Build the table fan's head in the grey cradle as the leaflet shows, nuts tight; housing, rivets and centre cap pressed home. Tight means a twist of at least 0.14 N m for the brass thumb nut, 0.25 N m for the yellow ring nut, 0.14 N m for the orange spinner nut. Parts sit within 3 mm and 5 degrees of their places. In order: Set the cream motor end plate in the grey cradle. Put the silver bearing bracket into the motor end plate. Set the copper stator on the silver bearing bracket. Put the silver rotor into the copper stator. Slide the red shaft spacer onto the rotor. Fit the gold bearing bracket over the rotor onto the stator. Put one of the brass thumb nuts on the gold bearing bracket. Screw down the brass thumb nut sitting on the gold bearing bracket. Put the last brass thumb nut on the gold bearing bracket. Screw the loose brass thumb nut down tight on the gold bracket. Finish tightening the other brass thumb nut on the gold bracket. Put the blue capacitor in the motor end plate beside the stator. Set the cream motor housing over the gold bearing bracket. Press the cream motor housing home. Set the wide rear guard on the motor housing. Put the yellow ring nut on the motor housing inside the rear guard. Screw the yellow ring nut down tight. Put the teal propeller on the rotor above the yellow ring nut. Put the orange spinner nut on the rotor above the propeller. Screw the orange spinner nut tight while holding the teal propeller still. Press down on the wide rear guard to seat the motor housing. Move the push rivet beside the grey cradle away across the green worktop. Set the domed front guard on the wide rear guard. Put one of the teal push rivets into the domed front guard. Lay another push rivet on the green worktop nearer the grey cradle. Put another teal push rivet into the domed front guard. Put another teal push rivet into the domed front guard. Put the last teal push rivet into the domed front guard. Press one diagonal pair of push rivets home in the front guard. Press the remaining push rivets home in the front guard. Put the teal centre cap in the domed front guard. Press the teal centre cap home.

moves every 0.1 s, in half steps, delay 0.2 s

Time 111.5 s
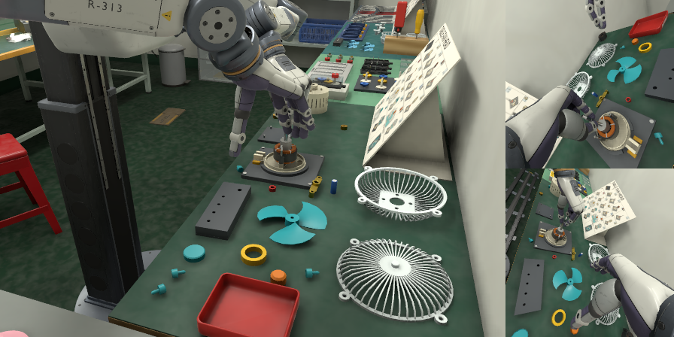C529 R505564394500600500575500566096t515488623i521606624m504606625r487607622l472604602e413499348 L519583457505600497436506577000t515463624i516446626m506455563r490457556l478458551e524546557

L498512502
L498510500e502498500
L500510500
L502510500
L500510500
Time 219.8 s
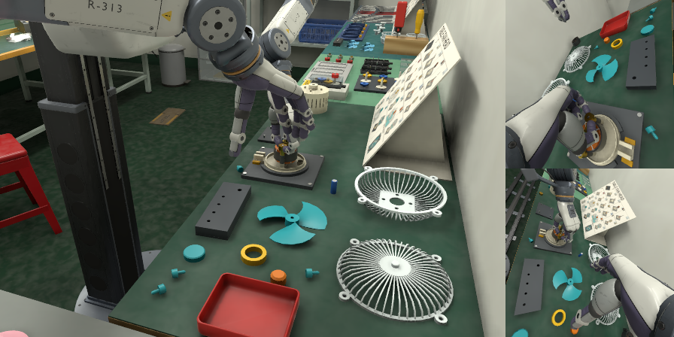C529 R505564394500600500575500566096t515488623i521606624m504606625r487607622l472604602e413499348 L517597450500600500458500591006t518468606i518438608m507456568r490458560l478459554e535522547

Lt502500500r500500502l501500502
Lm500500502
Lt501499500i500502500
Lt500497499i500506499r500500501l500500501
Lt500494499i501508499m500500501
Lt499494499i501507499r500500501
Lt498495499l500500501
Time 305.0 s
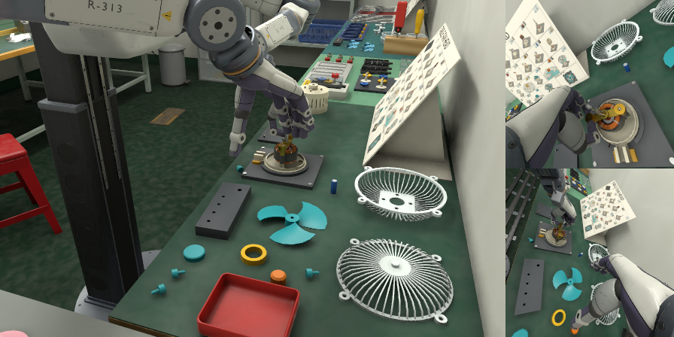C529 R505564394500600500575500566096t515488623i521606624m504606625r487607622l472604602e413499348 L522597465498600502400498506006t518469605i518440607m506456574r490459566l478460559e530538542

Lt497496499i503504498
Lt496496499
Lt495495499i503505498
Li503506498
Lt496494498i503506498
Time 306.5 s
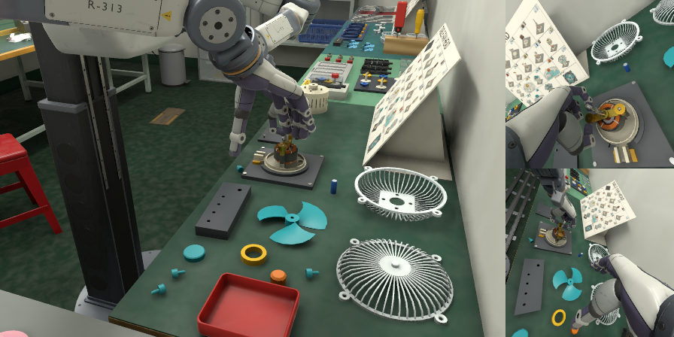C529 R505564394500600500575500566096t515488623i521606624m504606625r487607622l472604602e413499348 L522597465498600502400498506009t512471606i524436608m506456574r490459566l478460559e530538542

Lt500494499i500507499
Lt499494499i501507499
hold
Lt498496499i501504498
Lt497496499i502504498
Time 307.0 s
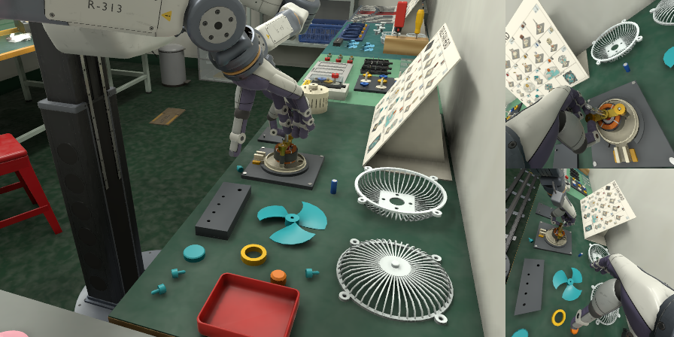C529 R505564394500600500575500566096t515488623i521606624m504606625r487607622l472604602e413499348 L522597465498600502400498506005t519468606i518440607m506456574r490459566l478460559e530538542

Lt496496499i503505498
Lt496495498i504505498
Lt496495498i503506498
Lt496495498i502506498
Lt497494498i501506498
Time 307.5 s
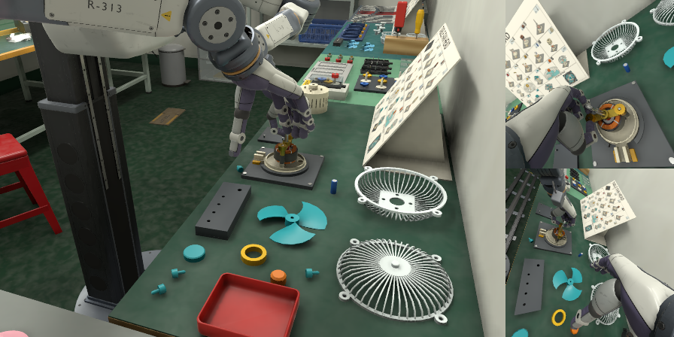C529 R504564394500600500575500566096t515488623i521606624m504606625r487607622l472604602e413499348 L522597465498600502400498506004t515467606i522440608m506456574r490459566l478460559e530538542

Lt499495499i500505498
Lt499498499i501502499
Lt497502500i503498500
Lt496503500i503496500
Lt498504500i501495500
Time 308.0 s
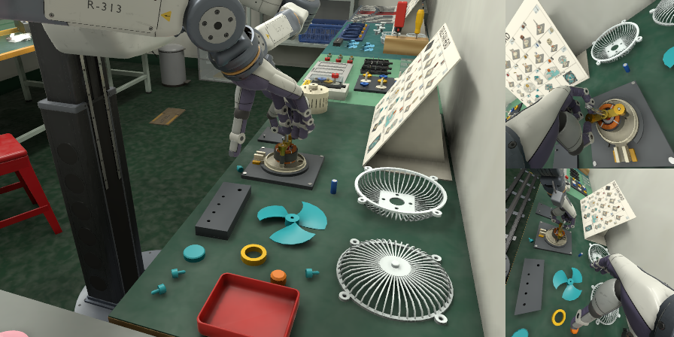C529 R504564394500600500575500566096t515488623i521606624m504606625r487607622l472604602e413499348 L522597465498600502400498506001t510466606i526443608m506456574r490459566l478460559e530538542

Lt504503500i497495500
Lt508503500i492496500
Lt510502500i491497500
Lt499500500i501500500
Lt502501500i499499500
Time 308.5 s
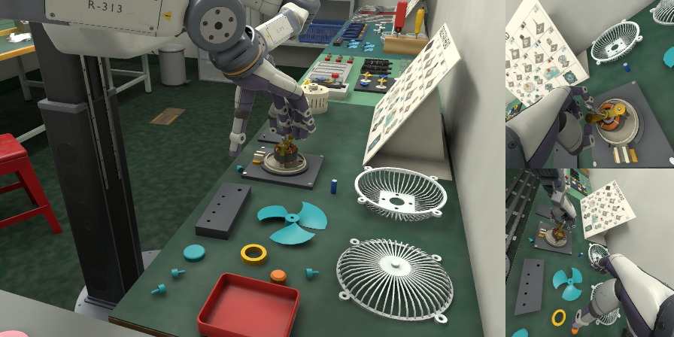C529 R505564394500600500575500566096t515488623i521606624m504606625r487607622l472604602e413499348 L522597466498600502400498506009t511470606i525437608m506456574r490459566l478460559e530538542

Lt502501500i497498500r500501500l500501500
Li494498500
Rm500497500
Ri498500500m500480498r500487501l500497502 Li498500500
Ri496500500m500453483r500460494l502476507
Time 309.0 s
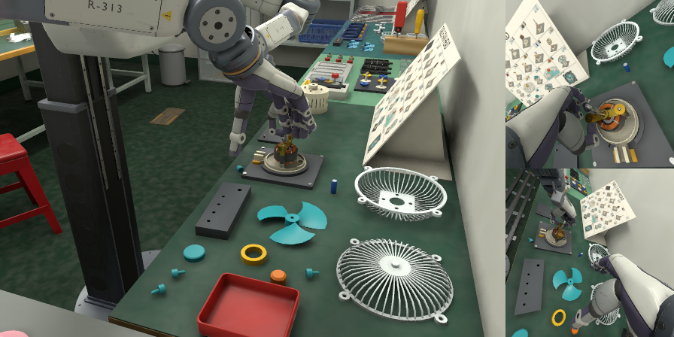C529 R505564394500600500575500566096t515488623i521606624m504606625r487607622l472604602e413499348 L522597465498600502400498506012t516472606i519434608m506456574r490460567l478461559e530538542

Ri495500500m502443459r502439468l506444494
Ri496500500m502459454r503448451l507438465
Rm502483466r502474452l505460454
Rr501494473l502489463
Rm500500495l500500487
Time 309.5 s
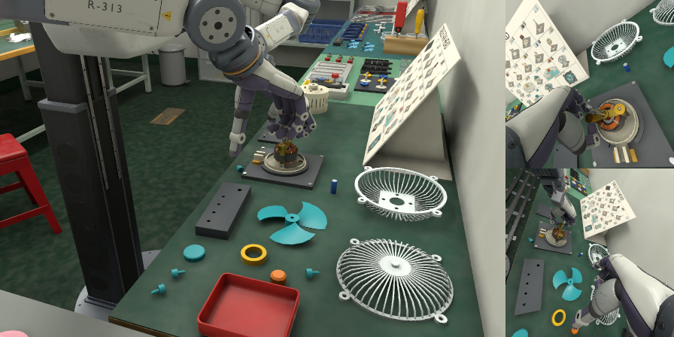C529 R505564394500600500575500566073t515488623i516605624m505547589r489546594l477550597e413499348 L522597465498600502400498506012t517472606i517434608m506456574r490460566l478461559e530538542

Rt500502501i500496501r500500497l500501494
R501504506502500502500t500505501i500490501
R504508516507502505500i500491501
R509516533511504511500t500507501i500493501
R515524551517504514500i500493500
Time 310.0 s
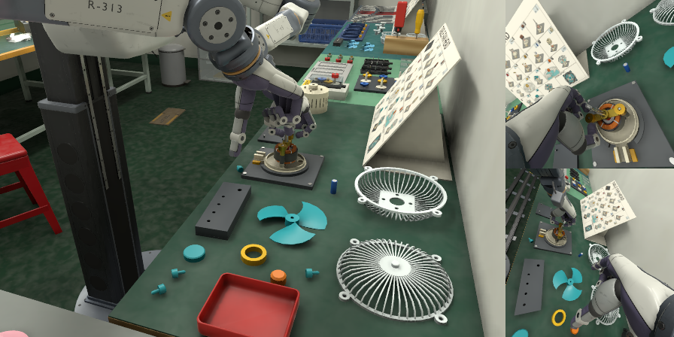C529 R505564394500600500575500566068t515489623i515601625m506544574r490540566l478539560e414499348 L522597465498600502400498506012t517472606i517434608m506456574r490460566l478461559e530538542

R516532565524506518500i500494499
R517536569526508520500
R517538573526508522500i500495492e571508509
R517538573528506521500t500500499e569516511
R517538573528506519500t500503499i500496492e563524512
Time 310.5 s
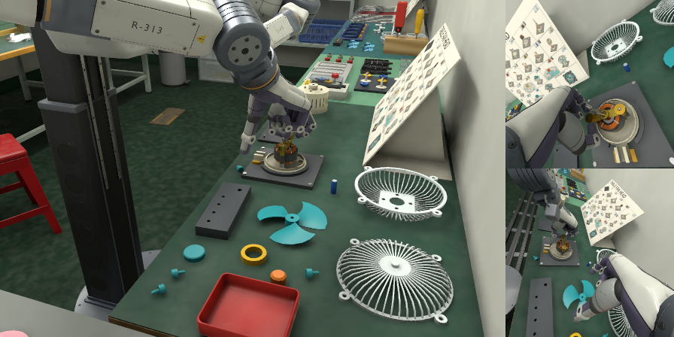C529 R507571408487598517578500563054t515497626i516589624m506544574r490540566l478539559e426500349 L522597466498600502400498506012t517472606i517434608m506456574r490460566l478461559e530538542

R517538573528508519500t500504500i500496493
R517538573528508519500t500505500i500495493
R515540573528508519500t500505499i500495493
R517538571528506517500t500505497i501496495
R517538573530508517500t500507492i501496497e547558526
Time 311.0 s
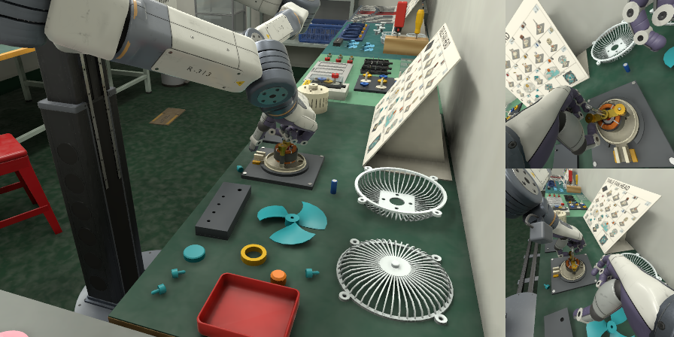C529 R511580428471586541582500558047t515500624i516581612m506544574r490540566l478539559e443507353 L522597465498600502400498506012t517472606i517434608m506456574r490460566l478461559e530537542

R515538571528508517500t499505492i500496499e537566527
R513538567526508518500t499505491i500495500e527578529
R511534553521506512500t499504492i500495500
R508532537517504508500t501504493i501495500
R504524522t501505494i501495500e502544516
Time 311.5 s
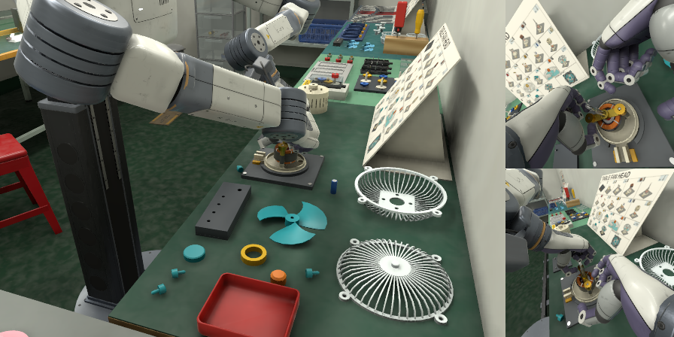C529 R515589447461568562585501553034t515510616i516574608m506544574r490540566l478539559e454524359 L522597466498600502400498506012t517472606i517434608m506456574r490460566l478461559e530538542

R501514510504502502500t501504496i500495500e493530507
R500506502t501505497i501495500
Rt501504499i501495500
Rt501505500i501495500
Rt500504500i500495500
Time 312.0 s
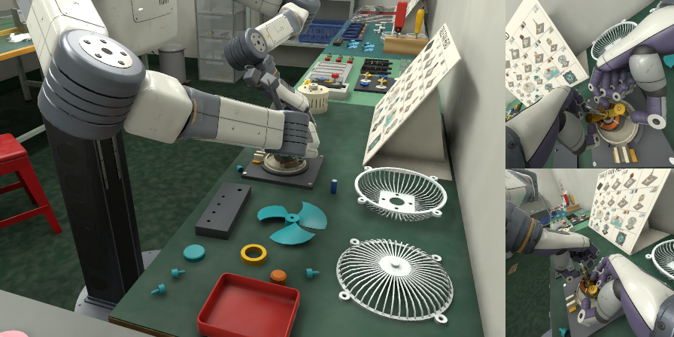C529 R516594452459561568586500551023t516517607i517567608m506544574r490540566l478539559e454534363 L522597465498600502400498506012t517472606i517434608m506456574r490460566l478461559e530538542

Rt500504500i500495500
Rt500505500i500495500
Rt501505500i501495500
Rt501505500i501495500
Rt501505500i501495500
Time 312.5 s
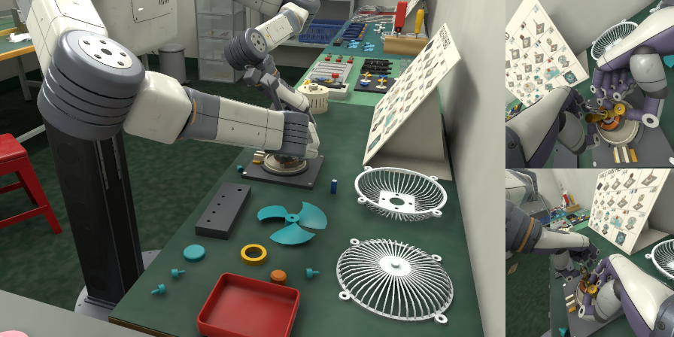C529 R516594452460561568586500551013t517524607i518560608m506544574r490540566l478539559e454534363 L522597465498600502400498506012t517472606i517434608m506456574r490460566l478461559e530538542

Rt500505500i500495500
Rt500505500i500496500
Rt500505500
Rt500505499
Rt500505499
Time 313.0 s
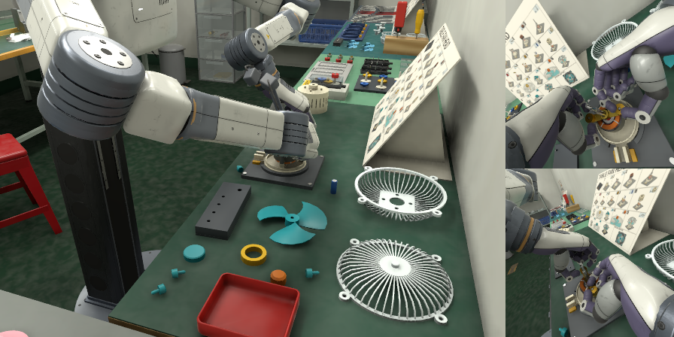C529 R516594452460561568586500551002t517532607i519553608m506544574r490540566l478539559e454534363 L522597465498600502400498506012t517472606i517434608m506456574r490460566l478461559e530538542

Rt500505500
Rt500504500
R500506500t500504500
R500510500t500505500
R500514500t500501499i500497498r500500499
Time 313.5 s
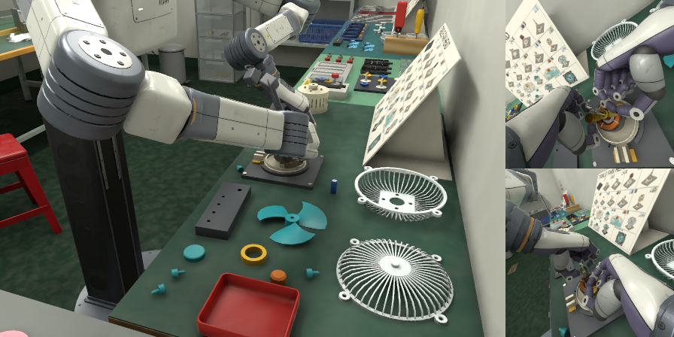C529 R516594452460561568586500551000t518539607i519552608m506544574r490540566l478539559e454534363 L522597465498600502400498506012t517472606i517434608m506456574r490460566l478461559e530538542

R500518500m500500498r500500498l501501498
Rm500500497
Rr500501498
Rr500501498l500500499
hold
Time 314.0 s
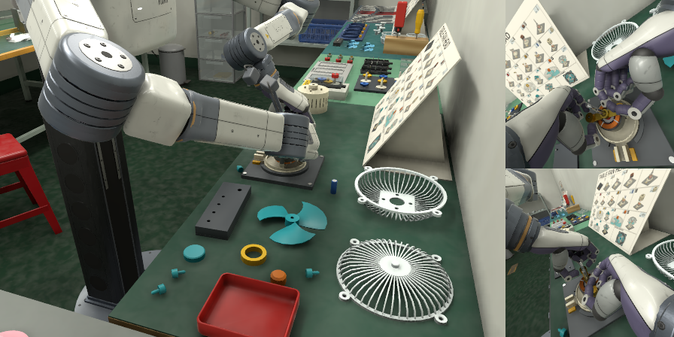C529 R516595453460561568586499551000t519539605i519551607m506544572r490540564l479539558e454535363 L522597466498600502400498506012t517472606i517434608m506456574r490460566l478461559e530538542

hold
R498516496 L502500500502474500500t500499500i500501500
R498520496 L502502500502448500500e488526459
L500502498502436500500e493512444
L502502498502440498500e502486443
L502502498500462496500e506478461
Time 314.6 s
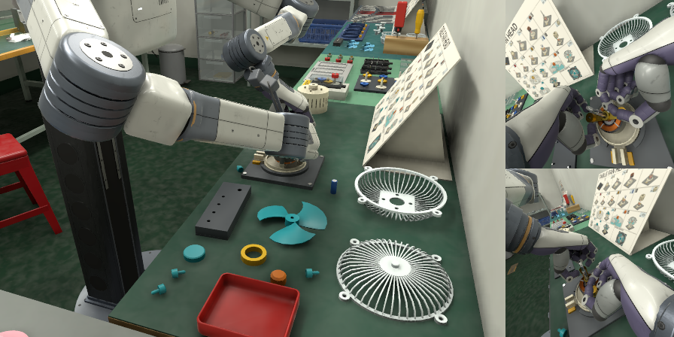C529 R516595453460561568586499551000t519539605i519551607m506544571r490541563l478539557e454535363 L522597466498600502401498489012t517472606i517434608m506456574r490460566l478461559e529540538

L502504500496484496500e507482485
L500504500
hold
L502502498
hold
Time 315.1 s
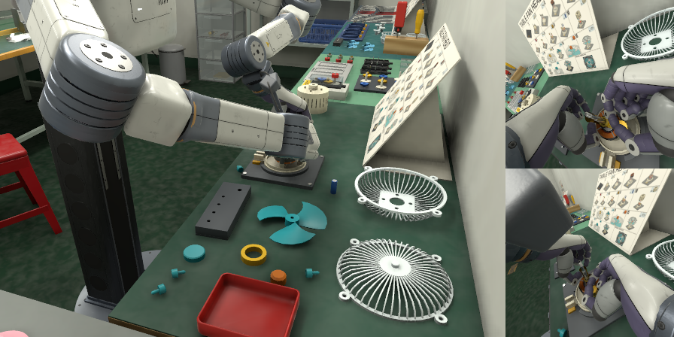C529 R516595453460562568586499551000t519539605i519550606m506544571r490541563l478539557e454535363 L521597466500600500408500461011t517472606i517434608m506456574r490460566l478461559e530538531

hold
hold
hold
L506502497
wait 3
Lt501496500i501505500e502492498
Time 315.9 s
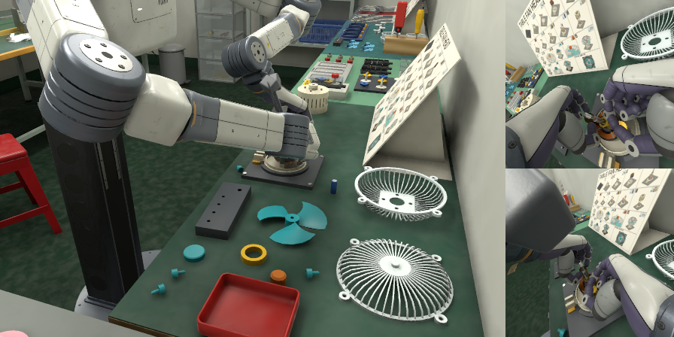C529 R516595453460561568586499551000t519539605i519550606m506544571r490541563l478539557e454535363 L522598466500600500408500461011t517472606i517434608m506456574r490460566l478461559e530538531

hold
Lt500496500i500505500e504488496
L502502500500502500500t500502500i500505500
L504502500500514500500t500499499i500503498r500500499e510476503
L504502500500528500500t501490495i502510494m500500498r500500498l501500498
L502502500500536500500t502482491i504516490m500500497r500500497
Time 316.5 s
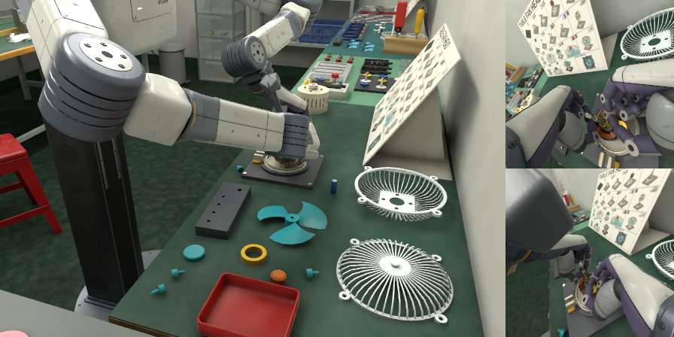C529 R516595453460562568586499551000t519539605i519551606m506544571r490541563l478539557e454535364 L521598466500600500408500461007t517469607i518439608m506456574r490460566l478461559e531535530

L502500500500538500500t502480490i504517489m500500497r500500497l501499497
L502500500500538500500t502480489i504519488m500500497r500500497e510472523
L504500500500538500500t501480489m500500497r500500497l501500498
L504502498500536502500m500500497r500500497l500500498
L504502498500536502500m500500497r500500497l500500498e503490532
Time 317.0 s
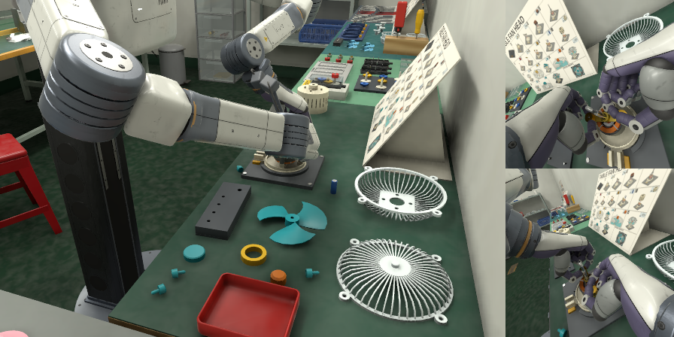C529 R516595453460562568586499551000t519539605i519550606m506544571r490541563l478539557e454535363 L522598466501600500401501490004t519468606i518440608m506456571r491460563l479460556e533529534

L504502498500538500500
L504502498500538500500i504520487m500500497r500500497l500499498
L504502498500536500500
L504502498500536502500m500500497r499499498l500499498
L504502498500536502500
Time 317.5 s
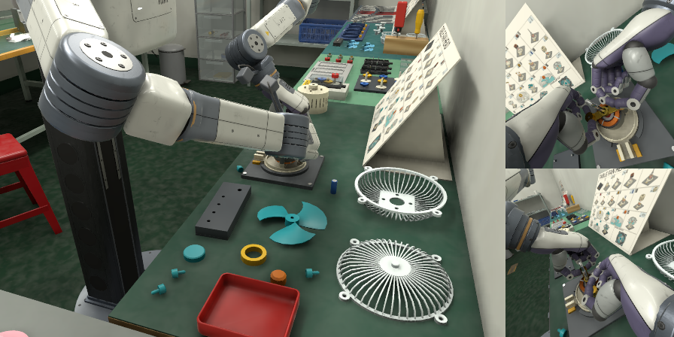C529 R516595453460562568586499551000t519539605i519550606m506544571r490541563l478539557e454535363 L522598466501600500403501523004t520467606i518440608m506456567r491460559l479460554e534525542

L504502498500538502500e503474526
L502502498500538500500m500499499r500499499l500499499
L502502498500536500500
L502502498500536500500
L502502498500534502500t499481488r500498499
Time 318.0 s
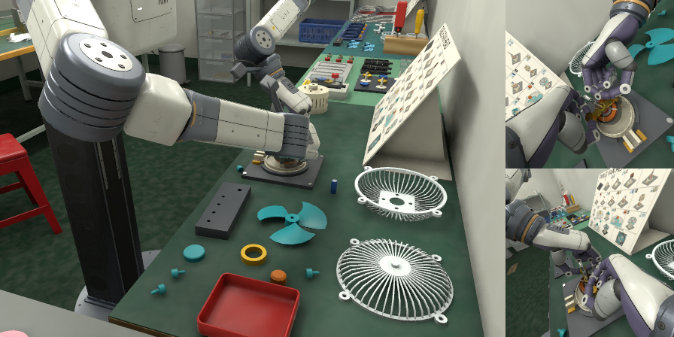C529 R516595453460562568586499551000t519539605i519550606m506544571r490541563l478539557e454535363 L522598466501600500415501553004t520467606i518440608m506456564r490459557l478459552e535519549

L502502498500524502500
hold
Lt499485491i504517489m500500499
hold
Lt499486492i504516490
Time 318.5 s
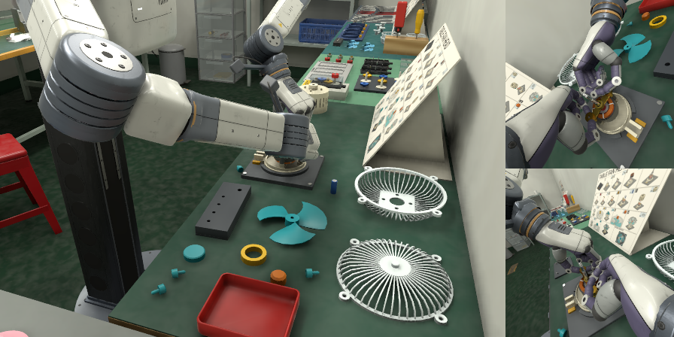C529 R516595453460561568586499551000t519539605i519550606m506544571r490541563l478539557e454535363 L522597465500600500429501571004t519467606i518440608m506455563r490457556l478458551e535516554

Lt499492496i502509495
Lt500499500i500501500m500500501
Lt500502500i500498500
Lt500504500i499496500
Lt500505501i499496500
Lt500504500
Lt500501500i500498500m500501503r500502502l500501501
Lt499499499i500499499m500500506r500502506l501502505
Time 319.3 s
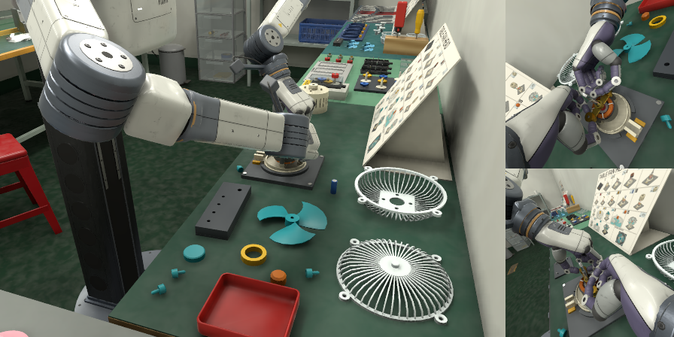C529 R516595453460562568586499551000t519539605i519550606m506544571r490541563l478539557e454535363 L522598465500600500429500571011t519472607i517436609m506455563r490457556l478458551e535516554

Lm500500506r500500505l500501503
Lm500500506r500501504l501502505
Lt499500500m500501505r500500502l500501504
Lm500501504r500500502
Lm500500502r500500502
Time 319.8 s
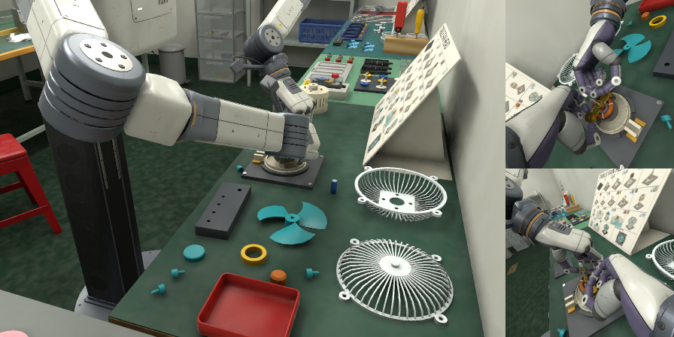C529 R516595453460562568586499551000t519539605i519550606m506544571r490541563l478539557e454535363 L522598465500600500429500571011t518472606i517434608m506456570r490459561l479460556e535516554

Lm500500502r500500502l500500502
Lm500500501r500500502
L504502498500494500500r500500502e501498492
L504502498500466500500e502516478
L502502498500438500500r500501501
L500502498500420502500e496550442
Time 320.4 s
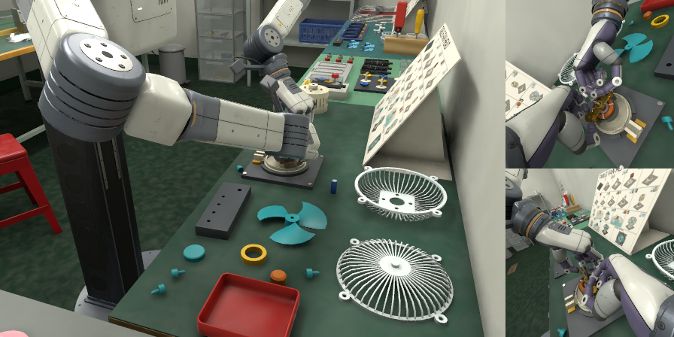C529 R516595453460562568586499551000t519539605i519550606m506544571r490541563l478539557e454535363 L523598465500600500426501568011t518472606i517434608m506457574r490459565l478461560e535516553

L502502498502416500500
L502502498502414500500e491548431
L502502498502416500500
L502502498500414500500e482548437
L502502500500420500500e486524439
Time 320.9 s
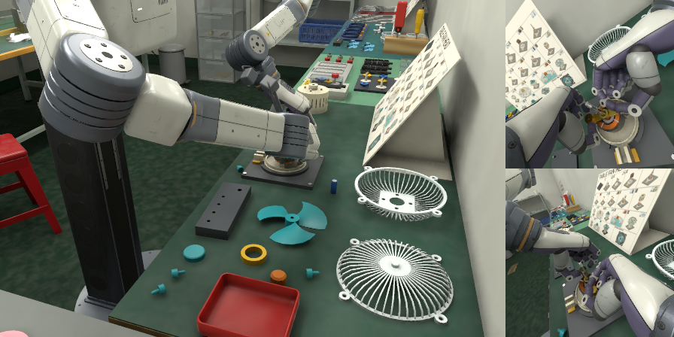C529 R516595453460562568586499551000t519539605i519550606m506544571r490541563l478539557e454535363 L522598465500600500400500505011t517472606i517434608m506457574r490460566l478461560e534527540

L500502500502448500500
L498500500502478500500
L498502500e499498492
hold
hold
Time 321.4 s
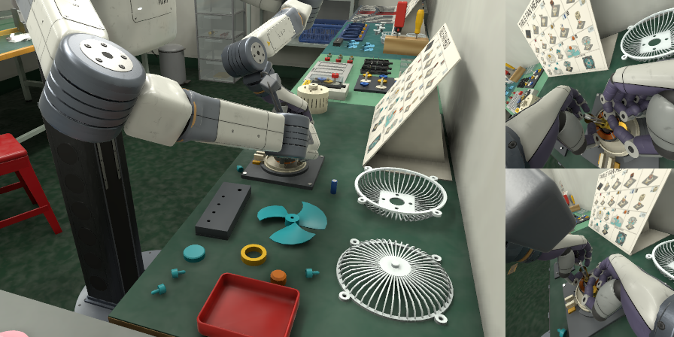C529 R516595453460561568586499551000t519539605i519550606m506544571r490541563l478539557e454535364 L522598466500600500408500461011t517472606i517434608m506457574r490460566l478461560e531533529

L502502498t500495500i500505500e502494496
Le503488494
hold
L502500498502504502500t500502500i501505500
L504502500502516502500i500501500e508474501
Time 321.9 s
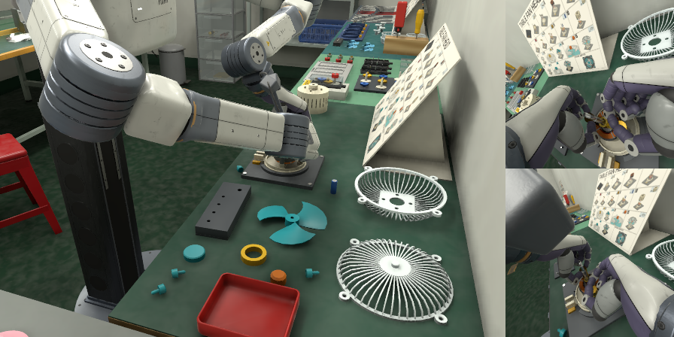C529 R516595453460561568586499551000t519539605i519550606m506544571r490541563l478539557e454535363 L521598466500600500408500461006t517469607i518438608m506457574r490460566l478461560e532531528

L504502500500528502500t501494496i502507496m500500499r500500499l501500499
L502502500500536500500t502486493i503513492m500500497r500500497l501500497
L502502500500538500500t502483491i503516490
L502500498500538500500m500500497r500500497e508476521
L504500498500536502500t502482491i501518489m500500497r500500497l501500497
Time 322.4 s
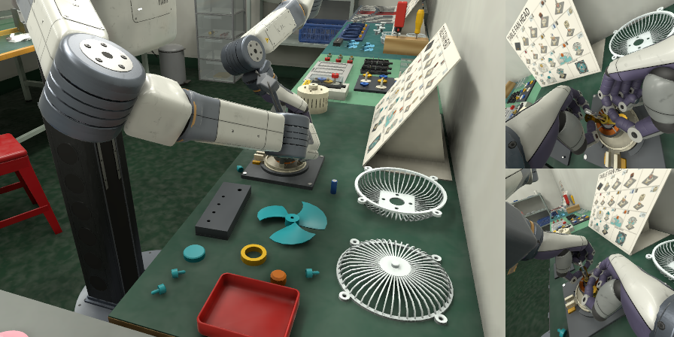C529 R516595453460562568586499551000t519539605i519550606m506544571r490541563l478539557e454535363 L522598466500600501402500480005t518468606i520440607m506457572r490460564l479461558e534526530

L504500498500536502500m500500497
L504500500500536500500i502519488m500500497r500500497e505490534
L502502500498538500500t503481490m500500497r500500497l500500498
L504502500500538502500t503481489i503520487m500500497l500500498
L504502500500536502500m500500497r499499498l500500498
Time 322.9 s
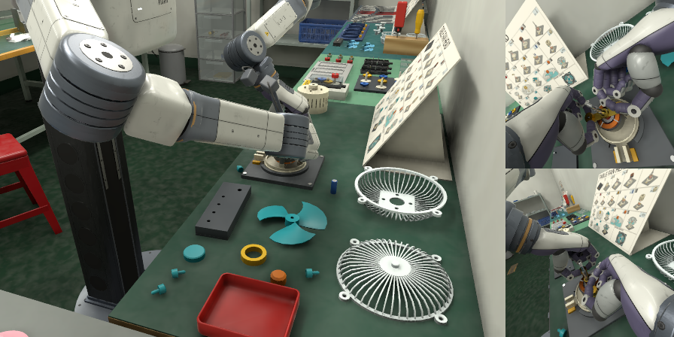C529 R516595453460561568586499551000t519539605i519550606m506544571r490541563l478539557e454535363 L522598466500600501401500512004t517468606i519440608m506457568r491460560l479461555e535521536

L504502500500536500500e503478526
L502502500500536500500m500499498r499499499l500499499
L504502500500538502500
L504502500500538502500e501478528
L502502500500536500500m500499499r500499499l500499499
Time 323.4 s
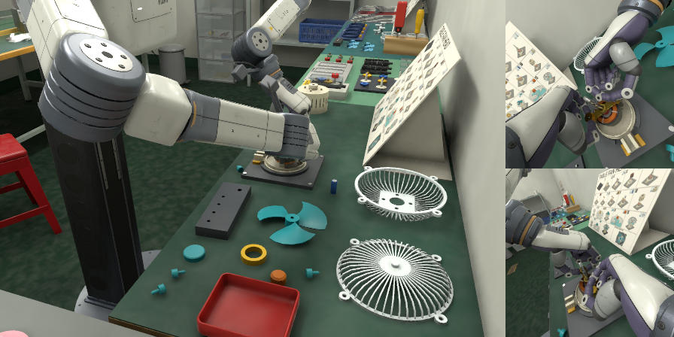C529 R516595453460561568586499551000t519539605i519550606m506544571r490541563l478539557e454535363 L522598465500600501410500544005t518468606i518440608m506456564r490460558l479460552e536517543

L502502498500536500500
L502502498500534502500e500478520
L502502498500524502500r500498499l500499499
hold
hold
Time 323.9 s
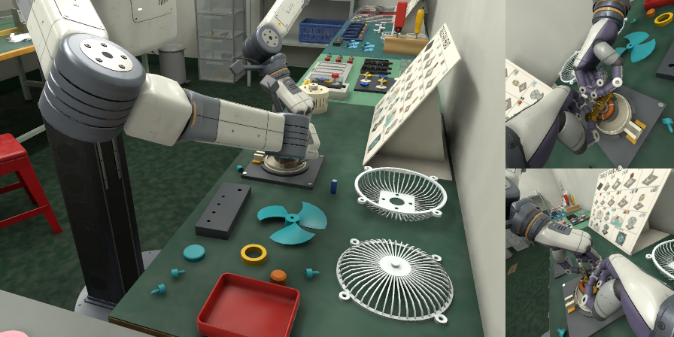C529 R516595453460562568586499551000t519539605i519550606m506544571r490541563l478539557e454535363 L522598465500600501428499569005t519468606i518440608m506455563r490459556l478459551e536512549

hold
L502502500t500490495i502511494
Lt501500500i500501500
Lt500502500i500498500
Lt500505500i500496500
Lt499505501i499496500
Lt500503500
Lt499500500i500497500m500501503r500501502l500501502
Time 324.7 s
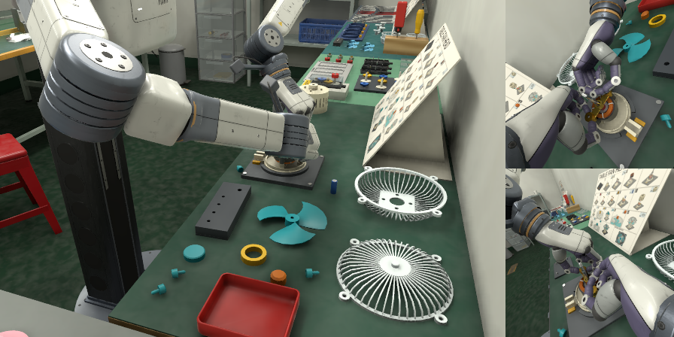C529 R516595453460562568586499551000t519539605i519550606m506544571r490541563l478539557e454535363 L522598465500600501429499571010t519471606i518437608m506455563r490457556l478458551e536511550

Li500499499m500501506r500503504l501502503
Lr500501505l501502506
Lm500500506r500501503l501501503
Lm500500505r500499504
Lm500501505r500500503l500500502
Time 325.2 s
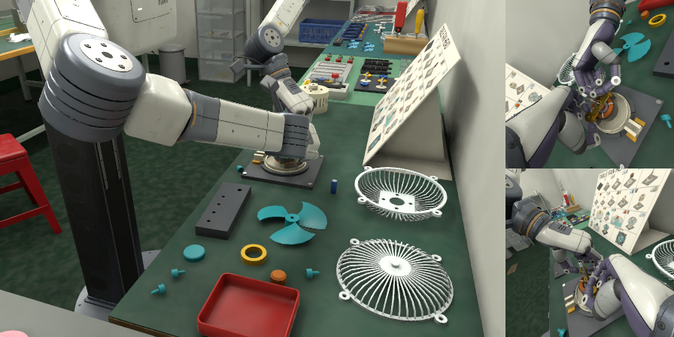C529 R516595453460562568586499551000t519539605i519550606m506544571r490541563l478539557e454535363 L522598465500600501429499571012t518472607i517434608m506456568r490459560l478460555e536511550

Lr500499503
Lr500500502
Lr500500502l500500502
L502502498500494500500
L502502498500466500500r500501501e502516480
L502502498500436500500r500501501
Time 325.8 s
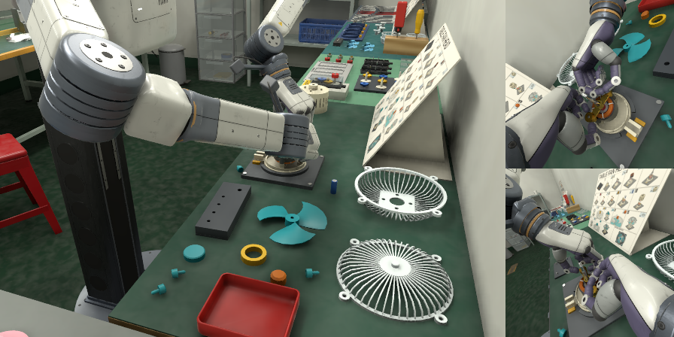C529 R516595453460562568586499551000t519539605i519550606m506544571r490541563l478539557e454535363 L522598465500600501429499571011t518472607i517434608m506457574r490459564l478460558e536511550

L502502498500420500500l501501501e498544444
L502502498500416500500
L502502498502416500500
L502502500502416500500e486552439
L502502498502416500500
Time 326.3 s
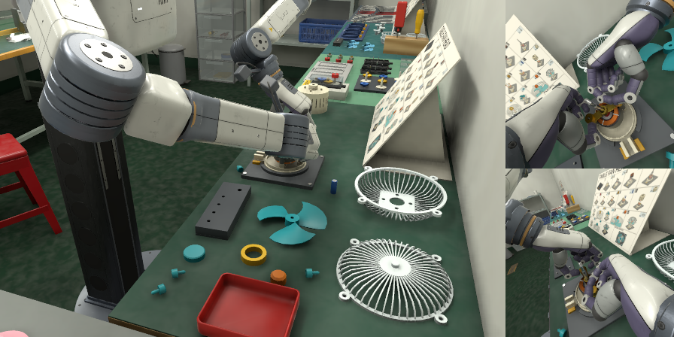C529 R516595453460561568586499551000t519539605i519550606m506544571r490541563l478539557e454535363 L522598465499600500404500527011t518472607i517434608m506457574r490460566l479461560e536519540

L502502498502420500500e483544449
L498502500500448500500
L496502500500478498500
hold
hold
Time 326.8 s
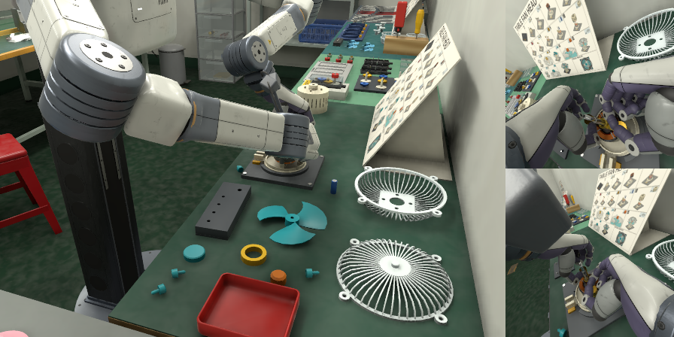C529 R516595453460561568586499551000t519539605i519550606m506544571r490541563l478539557e454535363 L522598465499600500407499462011t518472607i517434608m506457574r490460566l479461560e532530528

hold
Lt500495500i501505500
L502502498500502502500
hold
L504500500500502502500i500505500
L504500500500514500500t500500499i500503499
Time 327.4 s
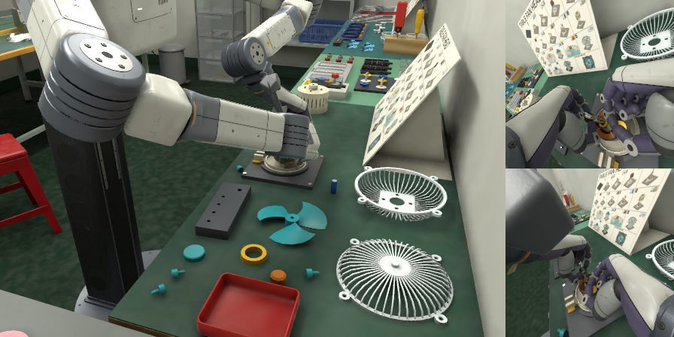C529 R516595453460562568586499551000t519539605i519550606m506544571r490541563l478539557e454535363 L521598465500600500408500461006t518469607i518438608m506457574r490460566l479461560e532531528

L504502500500528500500t501492495i502510495m500500498r500500498l500499498
L502502500500536500500t501484490i503515489m500500497r500500497l501500497
L502500500500538500500t502481489i504517488m500500497e510474521
L502500500500538500500t502480489i503519488m500500497r500500497l501500497
L504500498500536500500m500500497r500500497
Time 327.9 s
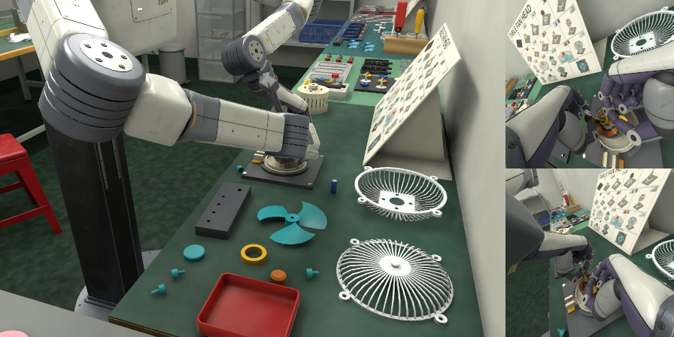C529 R516595453460561568586499551000t520539605i520550606m506544571r490541563l478539557e454535363 L522598466500600500403500476004t518468606i520440607m506457572r490460564l479461558e533528531

L504500500500536500500m500500497l500500498
L504502502500538500500t502480488m500500497r500500497l500500498
L504502500500538500500e507472525
L504502500500536502500m500500497r500500497l500499498
L504502500500536502500
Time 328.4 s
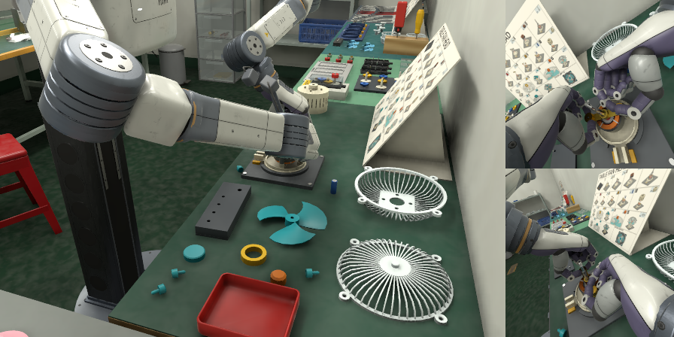C529 R516595453460562568586499551000t520539605i519550606m506544571r490541563l478539557e454535363 L522598465500600500400500510004t518467607i518440608m506457568r490460561l479461555e535523537

L504502500500538500500
L504502500500538500500m500499498r499499499l500499499
L504502500500538500500e503474528
L504502500500536500500
L504502500500536500500m500499499r500499499l500499499
